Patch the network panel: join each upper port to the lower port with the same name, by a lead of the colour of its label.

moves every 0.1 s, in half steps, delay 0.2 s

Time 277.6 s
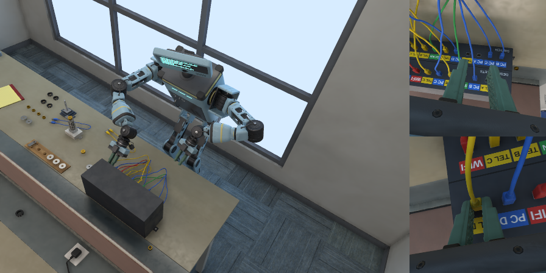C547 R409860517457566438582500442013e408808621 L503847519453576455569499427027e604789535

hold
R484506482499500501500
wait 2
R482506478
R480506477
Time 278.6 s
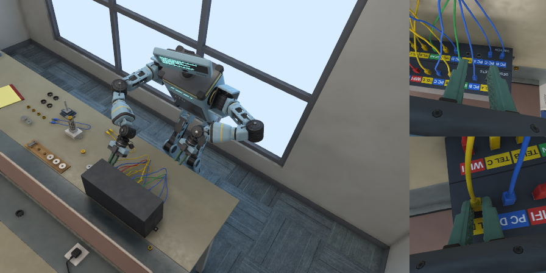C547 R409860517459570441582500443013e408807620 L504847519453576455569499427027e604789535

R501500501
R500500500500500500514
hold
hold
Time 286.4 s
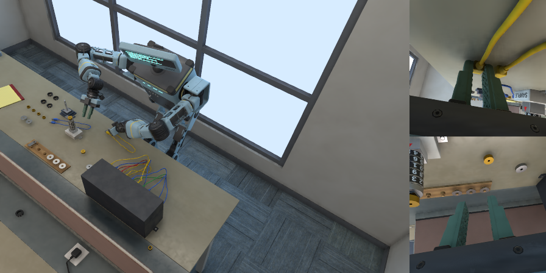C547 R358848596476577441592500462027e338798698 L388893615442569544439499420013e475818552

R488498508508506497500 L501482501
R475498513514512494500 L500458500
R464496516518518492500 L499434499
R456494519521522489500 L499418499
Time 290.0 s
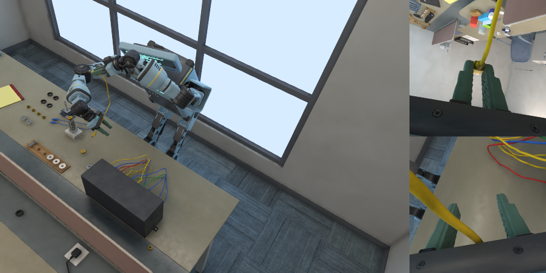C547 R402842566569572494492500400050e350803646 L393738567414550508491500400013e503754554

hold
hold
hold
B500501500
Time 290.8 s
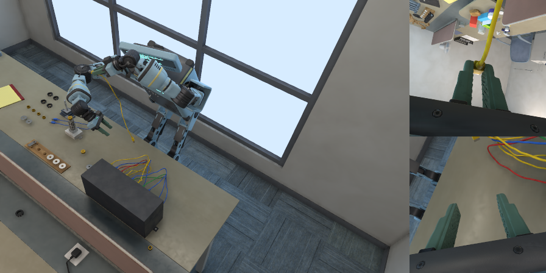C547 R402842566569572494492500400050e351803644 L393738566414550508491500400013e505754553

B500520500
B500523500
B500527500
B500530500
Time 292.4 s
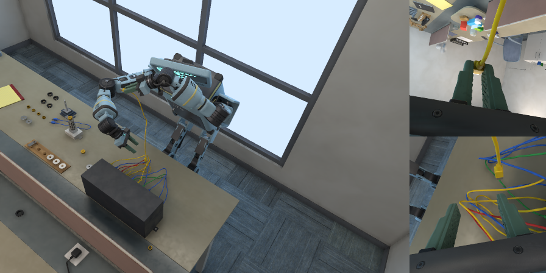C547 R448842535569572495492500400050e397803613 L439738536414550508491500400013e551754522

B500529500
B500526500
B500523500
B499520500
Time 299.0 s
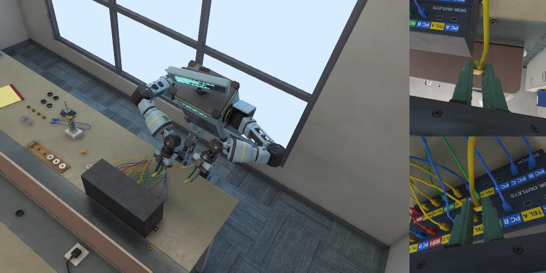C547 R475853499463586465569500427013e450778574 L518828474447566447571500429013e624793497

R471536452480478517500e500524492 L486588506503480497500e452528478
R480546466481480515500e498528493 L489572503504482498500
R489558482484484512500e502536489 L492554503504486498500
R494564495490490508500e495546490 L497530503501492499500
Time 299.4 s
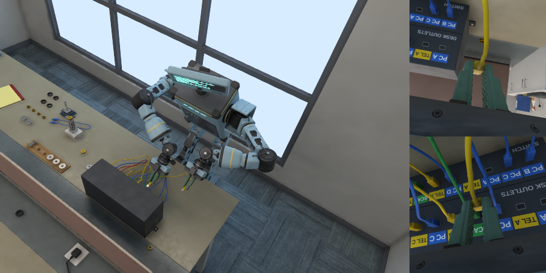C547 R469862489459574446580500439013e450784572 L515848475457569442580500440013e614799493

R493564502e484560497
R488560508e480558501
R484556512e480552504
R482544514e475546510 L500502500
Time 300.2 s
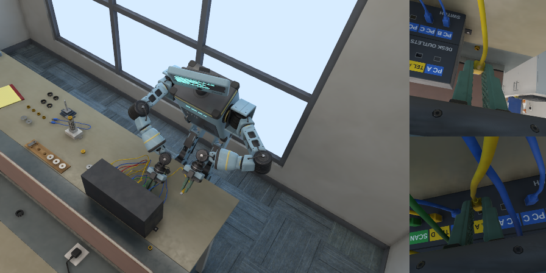C547 R464883491459570441582500443013e444803573 L514852475459570441582500443013e611801492

hold
hold
hold
hold
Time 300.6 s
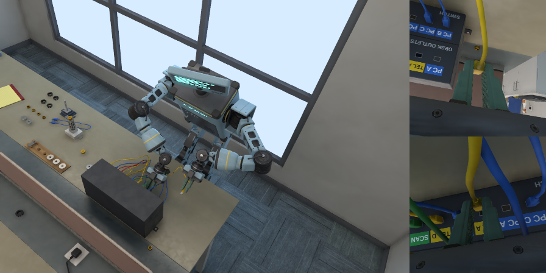C547 R464883491459570441582500443013e444803573 L514852475459570441582500443013e611801492

L501500501
hold
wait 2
R492498488
R485498475
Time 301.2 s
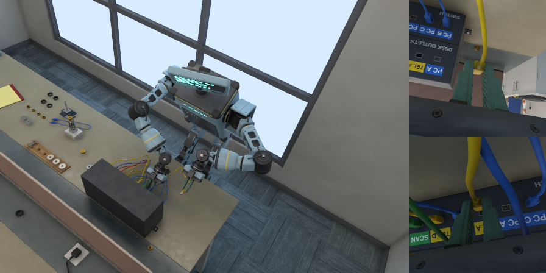C547 R464882491459570441582500443013e444803573 L515852475459569441582500443013e611801492

R485500475500500497500
R488500481
R489500485500500500500
R489500485499500501500
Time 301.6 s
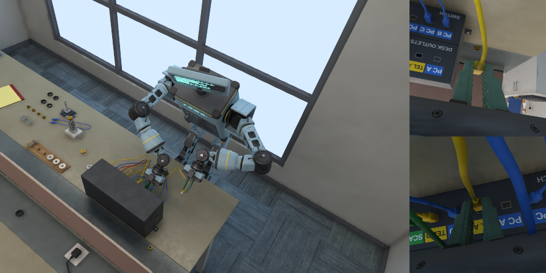C547 R461882487459570442582499442013e445804572 L515852475459570441582500443013e611801492

R485502481
R482504475497500503500e511504494
R479506473493500505500
R477508469492500506500
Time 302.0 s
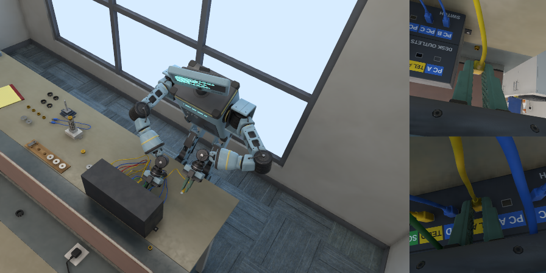C547 R460882485459570442582500442013e446805572 L515851476459569441582500443013e611801492

R479506473499500501500
R480506474506498497500
hold
R482506475
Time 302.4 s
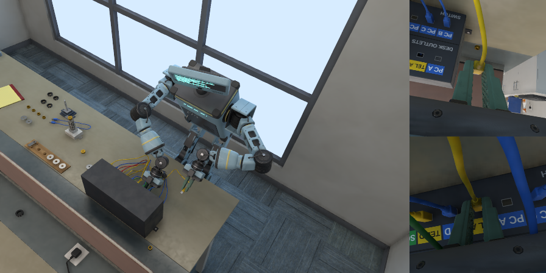C547 R459882484459570442582500442013e446805571 L515851476459569441582500443013e611801492

hold
L498504493
R483506477
R491504489497500500500
R500502500500500500500
R501500501
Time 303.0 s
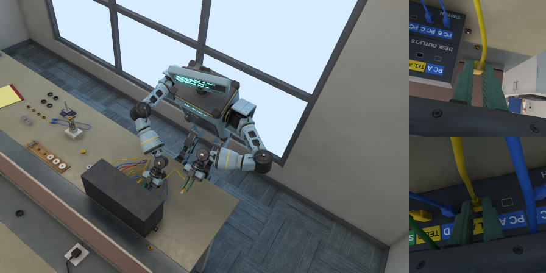C547 R459882484460572443582500443013e446805571 L515851476459569441582500443013e612801492

R501500499500500500515
hold
hold
R497502500
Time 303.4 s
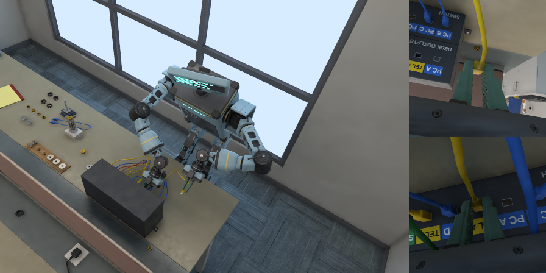C547 R460882483460571443582500443027e446805571 L515852475459569441582500443013e612801492

R499498501
R508482515e493480505
R518460527e492458506
R529444540
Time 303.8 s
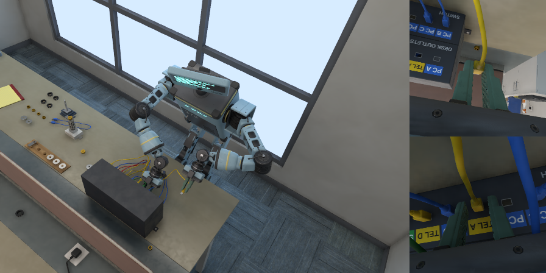C547 R460882484460572443582501442028e445803572 L515852475459569441582500443013e612801492

R535432548
R538424553e487436518
R535418556e488434522 L497500503
R520422561e480436531 L481502512
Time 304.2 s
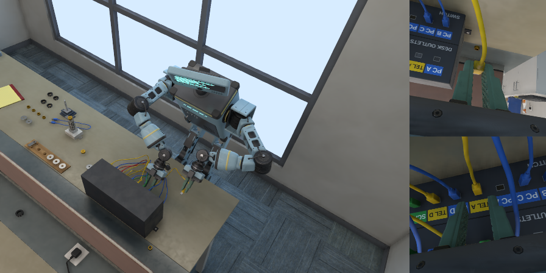C547 R466868493460571443582500443028e442790575 L515852475459570441582500443013e612801492

R498432568e467442543 L463506523
R464452573501498499500e449452559 L442508534
R436474574503496497500e432468576 L427512542
R420490573504492498500e424484587 L418516540
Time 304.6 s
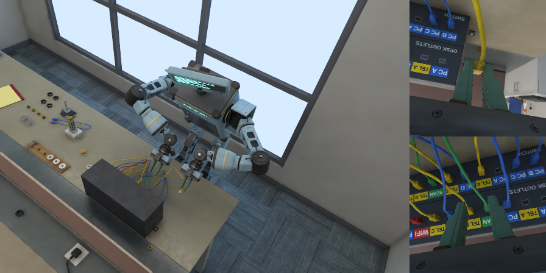C547 R469852508460571442582500443028e435778585 L509852479459569441582500443013e602801490

R417496571503490497500e426490597 L416516527
R417500571503490497500e433494604 L419522503
R420498571504490498500e432516614 L427526480
R421498569504490498500e435532622 L447524469
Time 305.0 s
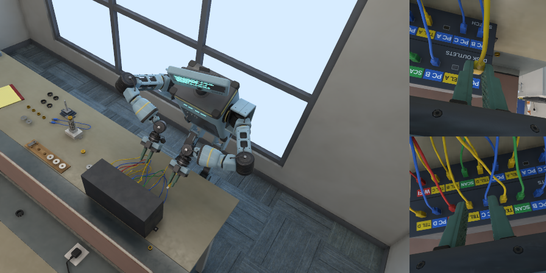C547 R451850524465573441586500449028e419775606 L491856486459570441582500443013e582804490

R421496569503490497500e444540633 L467516468
R427494569504490498500e460542628 L486506479
R437494564504492498500e472544620 L498502493
R450494555503492500500e487538598
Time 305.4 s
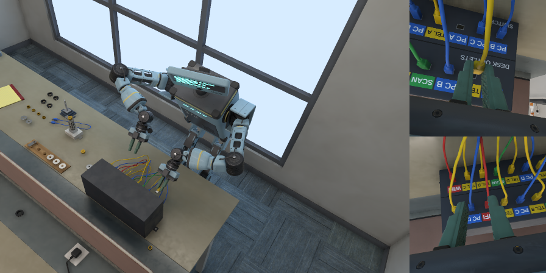C547 R434849539471575441590500456028e407783634 L481860479459570441582500443013e575806491

R465498544503494500500
R483496525501496499500
hold
hold
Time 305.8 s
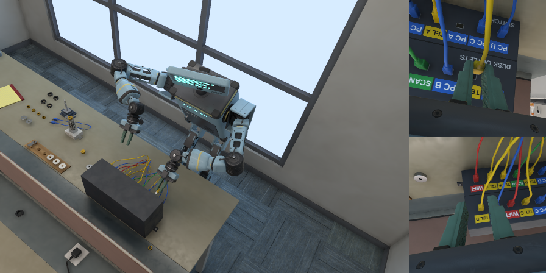C547 R424848550475576441592500461028e405789651 L481860479459570441582500443013e576806491

hold
L488500486
L477498471500498500500
L479500473
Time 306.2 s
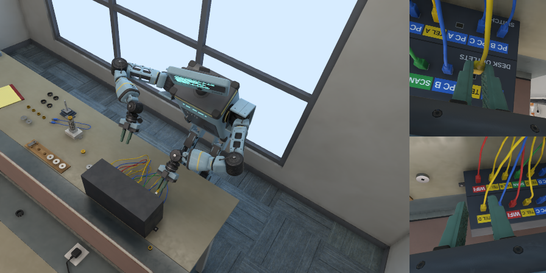C547 R424848551475577441592500461028e405789651 L480860479459570441582500443013e575806491

L486500482
L489500485
L489500485
L488504481499500501500
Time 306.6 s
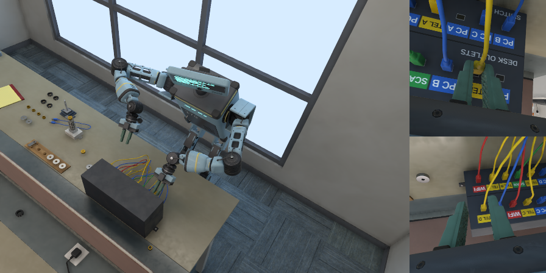C547 R424848551475577441592500461028e405789651 L476860473460570441583500444013e572807492

L486504477e490498502
L485508475494500503500
L485510475493500505500
L486508474499500501500
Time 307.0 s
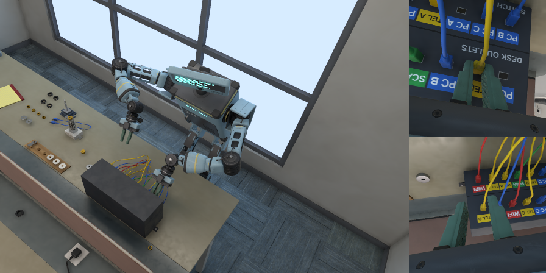C547 R424848551475577441592500461028e405789651 L475860471459569440583500444013e571807492

L486508474506500497500
hold
L485506475
hold
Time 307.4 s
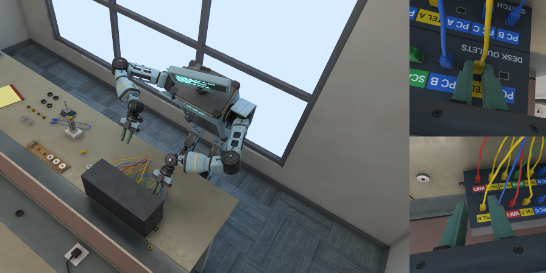C547 R424847551475576441592500461028e405789651 L475860471460571442583500444013e571806492

hold
L492504488499500501500
L499500499500500500500
L500500500
L499500499500500500514
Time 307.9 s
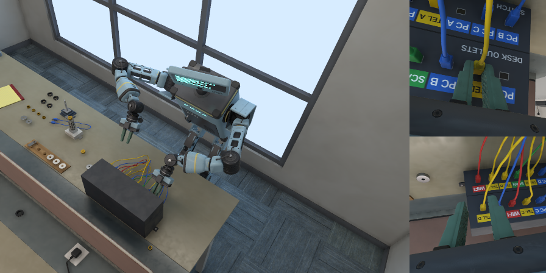C547 R424848551475577441592500461028e405789651 L475860471461571442583500444013e571806492

hold
hold
hold
L501498501
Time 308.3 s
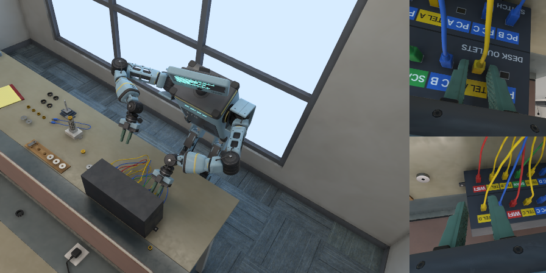C547 R424848551475577441592500461028e405789651 L474860471461571442583500444027e571806492

L506490508
L509480517
L514472523e510476498
L516466530500502500500
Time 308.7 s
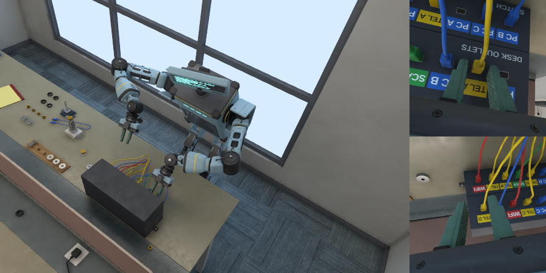C547 R424848551475577441592500461028e405789651 L475859472461571442583500444027e572805492

L510464539503510497500
L502468545504520496500
L490472550507526495500
L479478553508530494500
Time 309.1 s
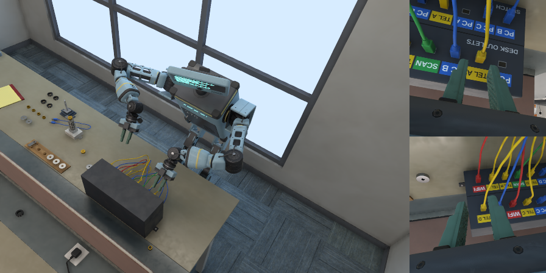C547 R424848551475577441592500461028e405789651 L478851480458572445579499439027e575800491

L469482553507532493500
L463490553507534490500e475482507
L460494550507534490500e475484507
L460496547505534491500e468492509
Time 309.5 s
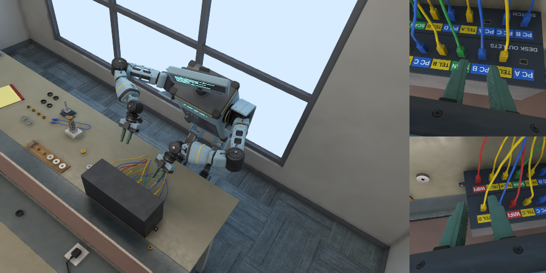C547 R424848551475577441592500461028e405789651 L473847491451577459563499423027e572796492

L458498546505534491500e468500509
L457498545505534491500e462498512
L457502545504534490500e457496515
L457504545502534489500
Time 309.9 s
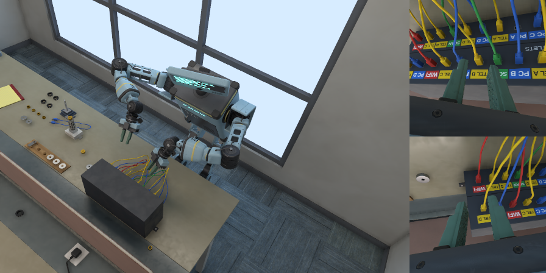C547 R424848551475577441592500461028e405789651 L464846502449582476541499409027e564795494

L455502543501536490500
L457502542502534491500
L461504540501532490500
L465502536500532492500
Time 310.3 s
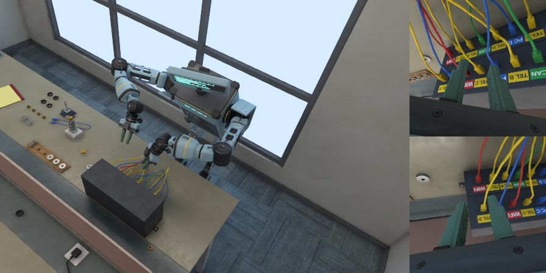C547 R424848551475577441592500461028e405789651 L454847512451587491515498401027e554796498

L472502531500528492500
L479502524498524493500
L488500513498514496500
hold
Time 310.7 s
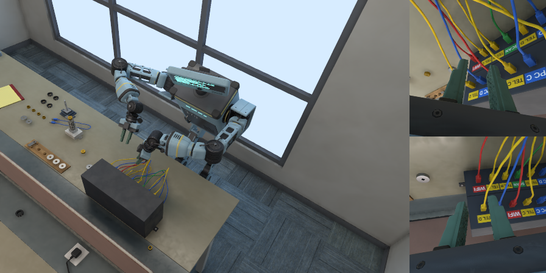C547 R424848551475577441592500461028e405789651 L447847519457590502492498400027e545798503

hold
hold
hold
hold
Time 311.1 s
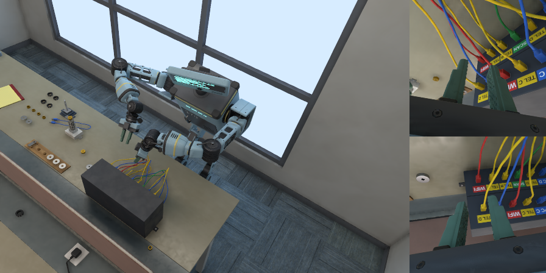C547 R424848551475577441592500461028e405789651 L446847520458591503488498401027e544798504

B500499500
B500497500
B500495500
B500493500
B500491500
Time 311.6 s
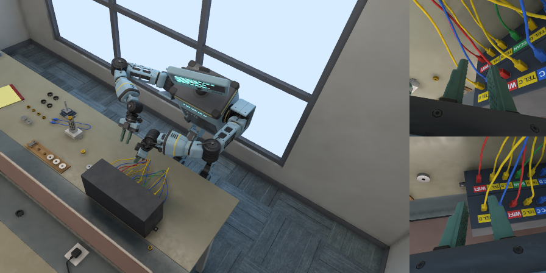C547 R423848551475577441592500461028e404789652 L445847521458591503488498401027e544798504

B500489500
B500487500
B500486500
B500484500
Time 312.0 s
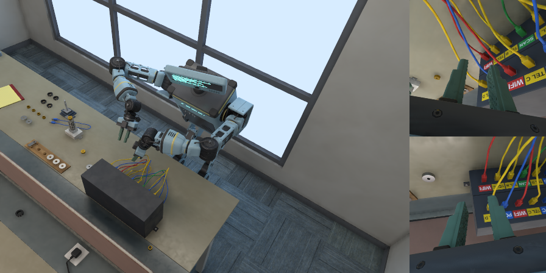C547 R419848554475577441592500461028e400789655 L441847524458591503488498401027e540798507

B500482500
B500480500
B500478500
B500476500
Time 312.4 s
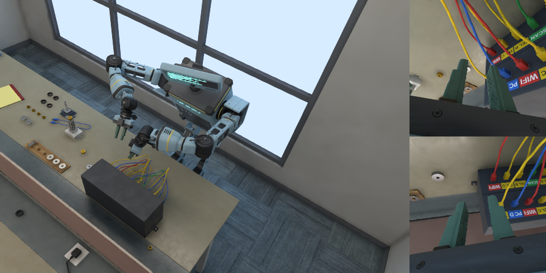C547 R413848558475577441592500461028e394789659 L435847528458591503488498401027e533798511

B500475500
B500474500
B500473500
B500471500
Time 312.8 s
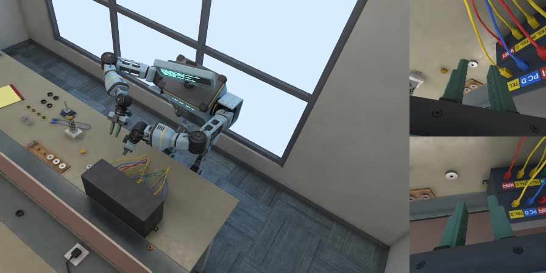C547 R403848565475577441592500461028e384789665 L425847534458591503488498401027e524798518

B500469500
B500468500
B500467500
B500466500
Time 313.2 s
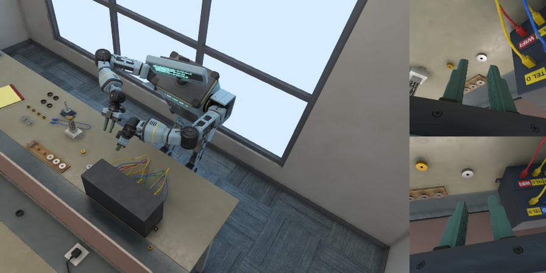C547 R392848572475577441592500461028e373789673 L414847542458591503488498401027e513798525

B500465500
B500464500
B500463500
B500463500
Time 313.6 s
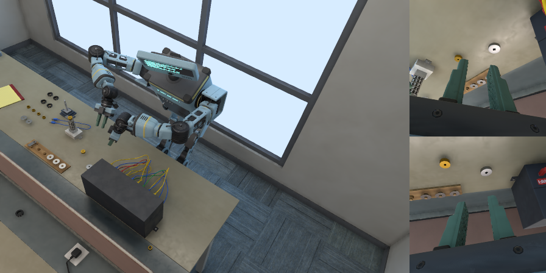C547 R380848581475577441592500461028e361789682 L402847551458591503488498401027e500798534

B500462500
B500461500
B501461500
B501461500
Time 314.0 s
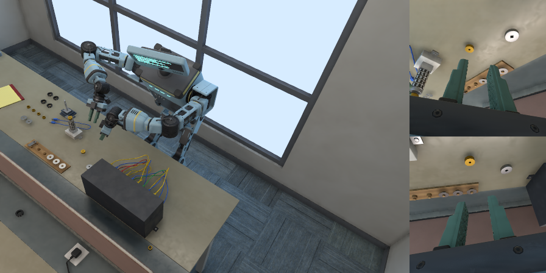C547 R366848591475577441592500461028e347789691 L388847560458591503488498401027e486798544

B500460500
B500460500
B500460500
B500460500
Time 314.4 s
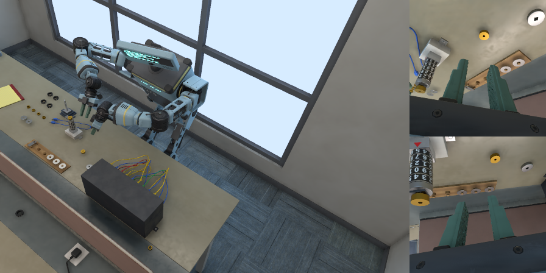C547 R351848601475577441592500461028e332789701 L373847570458591503488498401027e472798553

B500460501
B500461501
B500461500
B500461499
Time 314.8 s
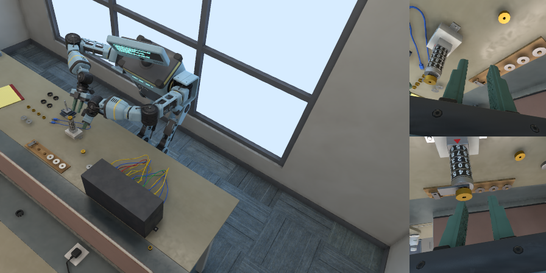C547 R336848610475577441592500461028e317789711 L358847580458591503489498401027e457798564

B500462500
B500462500
B500463500
B500464500
